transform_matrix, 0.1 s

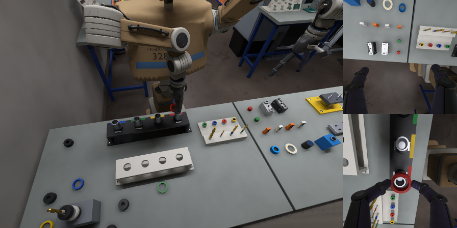R 312 -57 191, 0 -2 -100, -99 10 0, 38, tips 0 -25 145, 0 29 146. L 367 423 333, 0 0 -100, 0 -100 0, 126, tips 0 75 146, 0 -74 147. Base. Camera 723 -219 738, -56 20 -81, 31 95 2
right matrix: -0.101 -0.995 -0.001 0.312 -0.995 0.101 -0.019 -0.057 0.019 -0.001 -1.000 0.191; gripper: 0.038; thumb: 0.000 -0.025 0.145; index: 0.000 0.029 0.146
left matrix: 1.000 0.000 -0.002 0.367 0.000 -1.000 -0.002 0.423 -0.002 0.002 -1.000 0.333; gripper: 0.126; thumb: 0.000 0.075 0.146; index: 0.000 -0.074 0.147
base: 0.000 0.000 0.000

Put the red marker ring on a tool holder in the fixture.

right matrix: -0.102 -0.995 0.003 0.311 -0.995 0.102 -0.011 -0.037 0.011 -0.004 -1.000 0.177; gripper: 0.023; thumb: 0.000 -0.008 0.140; index: 0.000 0.004 0.138
left matrix: 1.000 0.000 -0.002 0.367 0.000 -1.000 -0.001 0.422 -0.002 0.001 -1.000 0.333
